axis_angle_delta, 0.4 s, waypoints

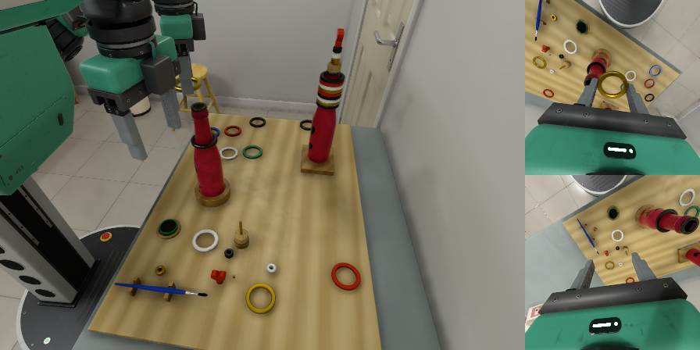R 481 -139 303, 1 1 -100, 31 95 1, 71. L 473 52 297, -2 0 -100, -27 96 1, 54. Base. Camera 659 -464 542, -5 73 -69, 100 8 1

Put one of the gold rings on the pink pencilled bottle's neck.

right position: -4.7 -9.8 -3.9; rotation: -0.96 0.28 0.00 0.2
left position: 2.5 -4.1 -0.7; rotation: 0.06 -0.12 0.99 2.3; gripper: 4.5
base: 0.0 0.0 0.0
